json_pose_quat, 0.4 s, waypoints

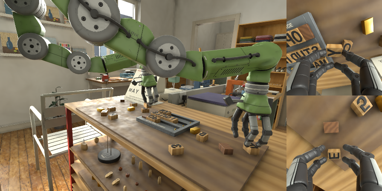R 606 -440 56, 0 0 -100, 62 78 0, 44, tips 18 -30 147, 18 30 147, -18 29 146, -18 -29 146. L 579 20 77, 17 -4 -99, 25 97 1, 34, tips 18 24 147, 18 -26 147, -18 -7 141, -18 7 141. Base. Camera 42 -614 285, 60 78 -20, 80 -60 3
{"right": {"position": [0.606, -0.440, 0.056], "rotation": [0.002, -0.331, -0.944, -0.001], "gripper": 0.044, "thumb": [0.018, -0.030, 0.147], "index": [0.018, 0.030, 0.147], "middle": [-0.018, 0.029, 0.146], "ring": [-0.018, -0.029, 0.146]}, "left": {"position": [0.579, 0.020, 0.077], "rotation": [0.085, 0.124, 0.989, -0.007], "gripper": 0.034, "thumb": [0.018, 0.024, 0.147], "index": [0.018, -0.026, 0.147], "middle": [-0.018, -0.007, 0.141], "ring": [-0.018, 0.007, 0.141]}, "base": [0.000, 0.000, 0.000]}

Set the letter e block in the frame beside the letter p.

{"right": {"position": [0.605, -0.441, 0.055], "rotation": [0.001, -0.330, -0.944, 0.001], "thumb": [0.018, -0.030, 0.146]}, "left": {"position": [0.603, -0.048, 0.077], "rotation": [0.080, 0.408, 0.909, -0.036], "gripper": 0.019, "thumb": [0.019, 0.008, 0.142], "index": [0.019, -0.003, 0.139], "middle": [-0.018, -0.005, 0.140], "ring": [-0.018, 0.005, 0.140]}}
